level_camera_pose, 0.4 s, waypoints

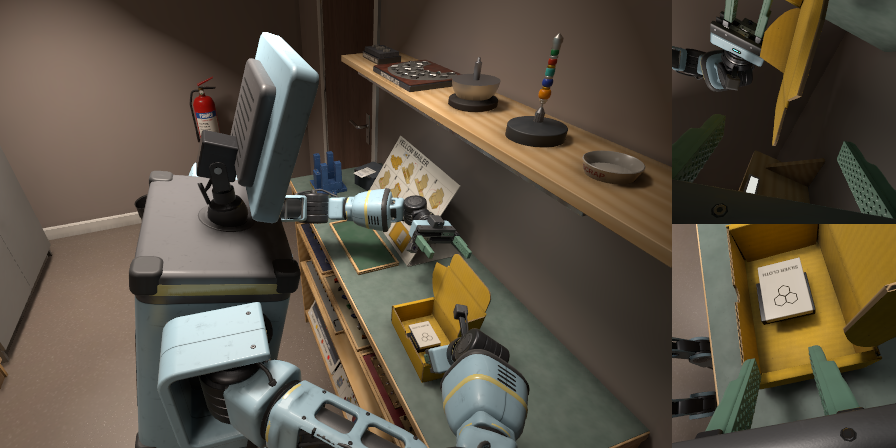R 210 772 616, -15 78 61, 97 0 24, 44. L 267 653 840, 26 2 -97, 94 22 26, 100. Base. Camera 848, -2 55 83, 100 3 0
R552693404485578561597500524044 L567663460526502403594522526100 B500500500

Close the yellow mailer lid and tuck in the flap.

R552696404484579560597501524044 L570663450526502403594522526100
